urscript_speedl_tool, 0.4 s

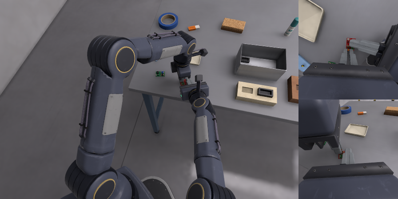R 97 730 459, -12 48 87, 99 0 14, 0. L 64 723 470, 0 100 0, 15 0 -99, 7. Camera 755, -10 89 45, 99 12 0

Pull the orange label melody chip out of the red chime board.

speedl(in_tool([0.000, 0.000, 0.000, 0.00, 0.00, 0.00]), a=5) # right
rq_move(255) # right
speedl(in_tool([0.000, 0.000, -0.015, 0.00, 0.00, 0.00]), a=5) # left
rq_move(255) # left
